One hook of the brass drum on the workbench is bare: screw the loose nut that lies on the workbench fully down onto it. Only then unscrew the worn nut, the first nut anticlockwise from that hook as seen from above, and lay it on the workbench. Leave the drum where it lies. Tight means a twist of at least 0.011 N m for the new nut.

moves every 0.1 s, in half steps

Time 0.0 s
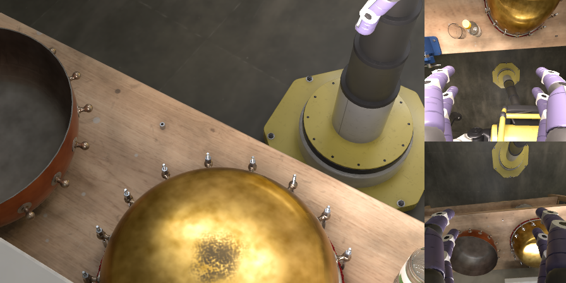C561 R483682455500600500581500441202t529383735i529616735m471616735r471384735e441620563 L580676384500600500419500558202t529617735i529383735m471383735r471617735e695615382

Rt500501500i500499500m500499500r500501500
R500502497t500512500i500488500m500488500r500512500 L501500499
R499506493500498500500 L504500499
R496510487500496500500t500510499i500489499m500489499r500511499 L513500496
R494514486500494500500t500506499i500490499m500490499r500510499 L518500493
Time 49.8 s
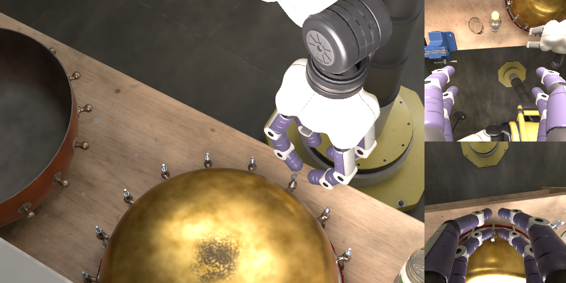C561 R539750384499600500579501438013t530481734i529520734m471520735r471481734e478639479 L609676372500600500419500558202t529617735i529383735m471383735r471617735e721627379

R455498520e461498526
R491498477r500499500e503512489
R501502459e521518473
R488502461
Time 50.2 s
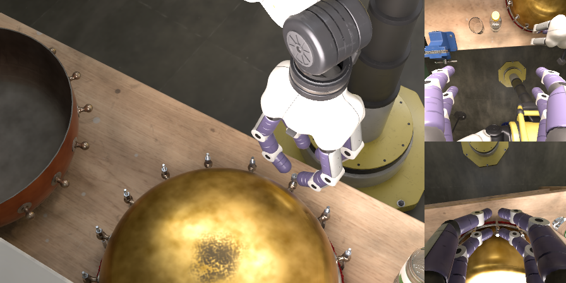C561 R535750381500600500579500439013t530480734i529520734m471521735r471481734e475640481 L609676372500600500419500558202t529617735i529383735m471383735r471617735e721627379

R493502470
R513500481
R524500498
R523500517
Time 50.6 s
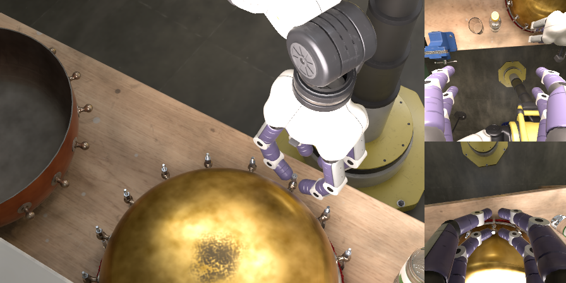C561 R537750379500600501579500438013t530480734i529520734m471520735r471478735e477643478 L608676372500600500419500559202t529617735i529383735m471383735r471617735e720627379

R526500517e509486506
R530500504r500503500e517490497
R528500500e517496491
R516500504e504498499
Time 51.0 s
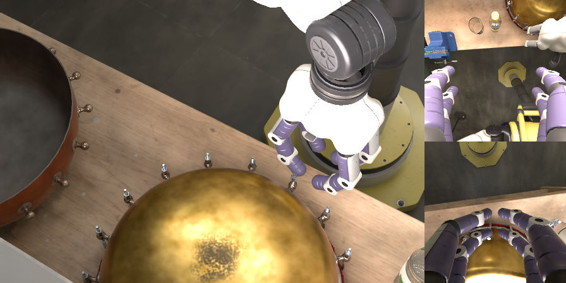C561 R543750380500600500579500438013t530480734i529520734m471520735r471480735e480640477 L608676372500600500419500558202t529617735i529383735m471383735r471617735e721627379

R473500530r500503499e469492526
R438500549r500500499e441488546
R454498519r500499500e462498524
R491500477e503512489
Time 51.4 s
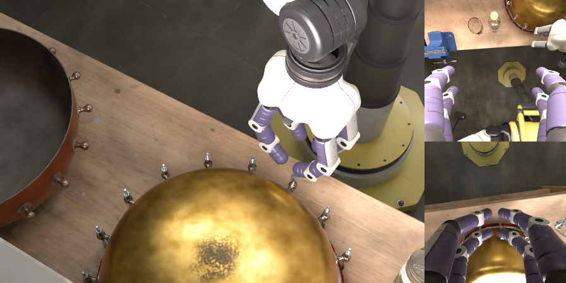C561 R535750386501600499579499438013t530480734i529520734m471520734r471481734e473638484 L608676373500600500419500559202t529617735i529383735m471383735r471617735e721627379

R501502459e519520472
R487502459e515518479
R493500470e515512481 Le503496506
R513500481e517506486
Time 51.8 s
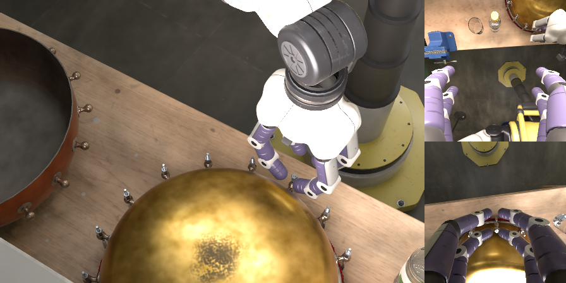C561 R535750378501600501579500438013t530480734i529520734m471520735r471480735e476643479 L608676373500600500419500559202t529617735i529383735m471383735r471617735e721627380

R525500500e513494496
R523502517e506486506
R524500515e507488504
R528498505r500503499e513496496
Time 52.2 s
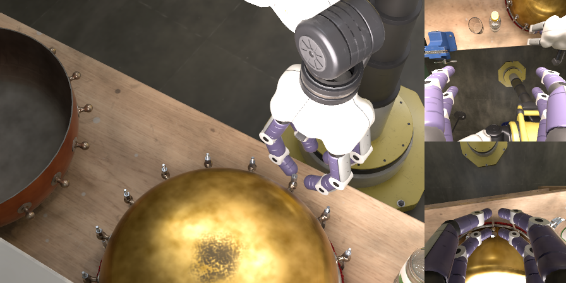C561 R540750381500600500579500438013t530480734i529520734m471520735r471478735e478641478 L608676373500600500419500559202t529617735i529383735m471383735r471617735e721626380

R528500500e515500493
R516500504r500504499e507498499
R473500530e471490524
R438500549r500501500e440488544
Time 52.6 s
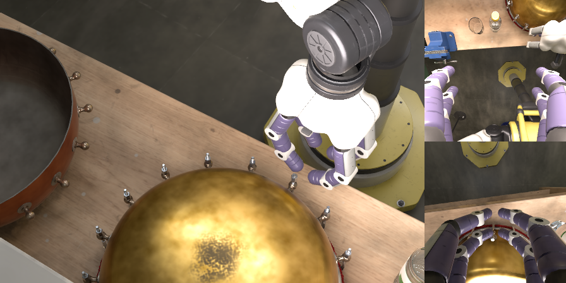C561 R539750384499600500579501438013t530481734i529520734m471520735r471482734e479639479 L609676372500600500419500558202t529617735i529383735m471383735r471617735e721626380

R454500519r500499500e459500524
R491500477e503514489
R501502459e521518473
R487502462
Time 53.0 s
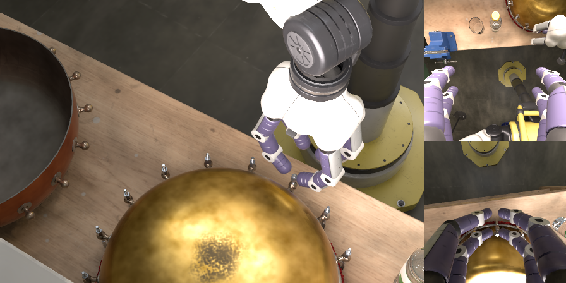C561 R535750381500600500579500439013t530480734i529520734m471521735r471481734e475641481 L609676372500600500419500558202t529617735i529383735m471383735r471617735e721626380

R493500473
R511500480
R524500498
R524502515
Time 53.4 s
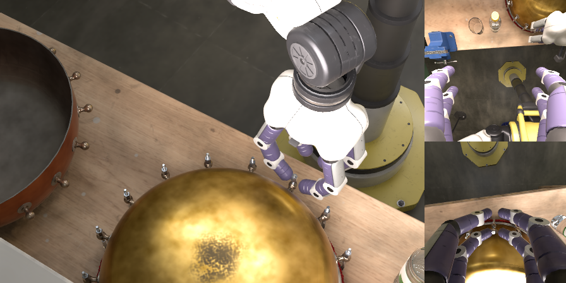C561 R537750379500600501579500438013t530480734i529520734m471520735r471478735e477643478 L608676372500600500419500559202t529617735i529383735m471383735r471617735e721626380

R524500515e510486504
R528500505e517490497
R528500500r500503499e515496493
R516500504e504498499
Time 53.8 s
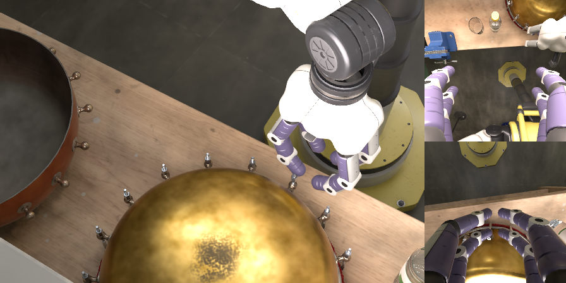C561 R543750380500600500579500438013t530480734i529520734m471520735r471480735e480641477 L608676372500600500419500558202t529617735i529383735m471383735r471617735e721626380

R473500530r500503499e471490524
R438500549r500501500e441488546
R454498519r500499500e461498526
R491500477e503514489
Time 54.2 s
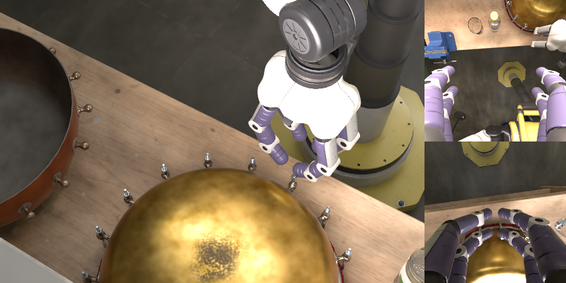C561 R535750386501600499579499438013t530480734i529520734m471520734r471481734e473639484 L608676373500600500419500559202t529617735i529383735m471383735r471617735e721627380

R501502459e519520472
R487502462e515516479
R491500480
R506500494
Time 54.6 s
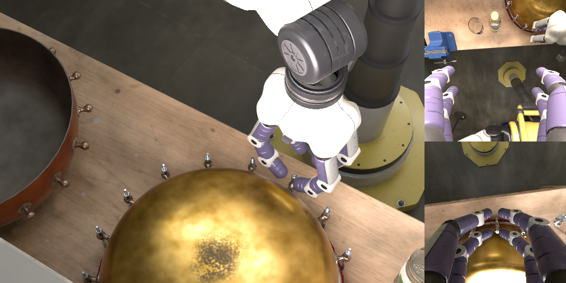C561 R534750380501600500579500438013t530480734i529520734m471521735r471480734e476642479 L608676373500600500419500559202t529617735i529383735m471383735r471617735e721627380

R513500498
hold
R500500500
hold
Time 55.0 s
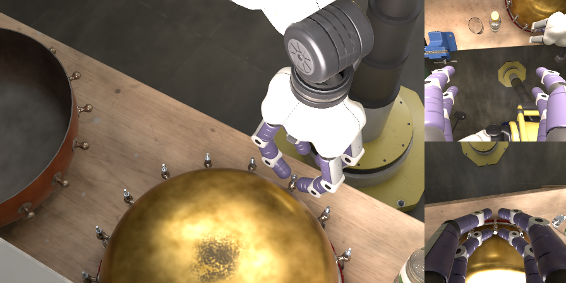C561 R536751380500600500579500438013t530480734i529520734m471520735r471480734e477642479 L608676372500600500419500558202t529617735i529383735m471383735r471617735e721626380

R499500499
R503500491
R506500489
R510500501
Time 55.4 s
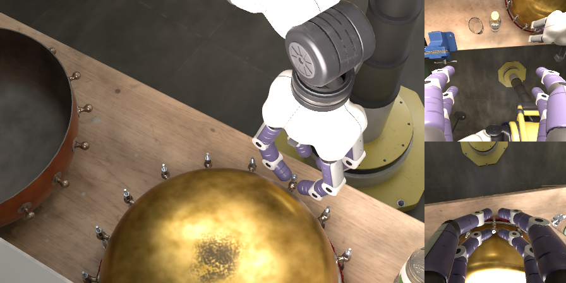C561 R536750378500600500579500438013t530480734i529520734m471520735r471479734e477642478 L608676372500600500419500559202t529617735i529383735m471383735r471617735e721626380

R517500517r500501500
R526500517r500502500
R530500504e517492497
R527500498r500503500e520494491
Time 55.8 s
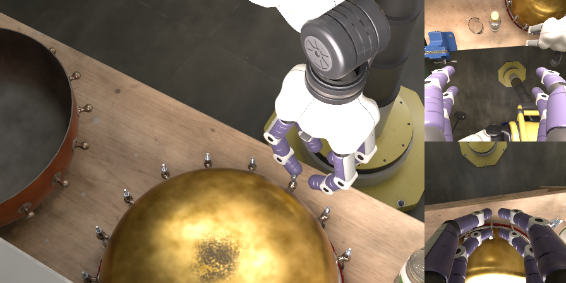C561 R542751380500600500579500438013t530480734i529520734m471520735r471478735e479641478 L608676372500600500419500558202t529617735i529383735m471383735r471617735e721626380

R516500504e507496499
R473500530e469490526
R438500549e441488546
R454498519r500499500e461498526
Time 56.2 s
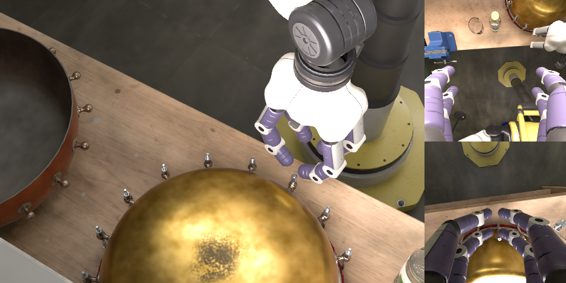C561 R535750387500600499579500438013t530480734i529520734m471520734r471481735e475638482 L608676373500600500419500559202t529617735i529383735m471383735r471617735e721627380

R491500477e503514489
R501502459e519520472
R487502462e515516479
R493500473e514512483
